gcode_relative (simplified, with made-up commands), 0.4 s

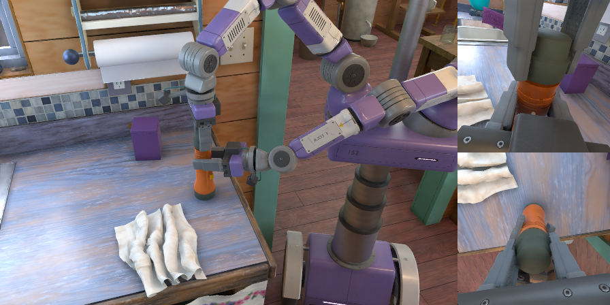R 328 -541 1098, 0 0 -100, -90 -43 0, 45. L 328 -549 1039, -6 -99 -14, -100 6 0, 43. Camera 1142 -346 1676, -79 -12 -59, -16 99 0

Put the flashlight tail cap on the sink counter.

T1 G91 G1 X0.2 Y-0.1 Z5.1 A0.0 B0.0 C0.0 S34.6
T2 G91 G1 X0.0 Y0.0 Z0.0 A0.0 B0.0 C0.0 S33.1
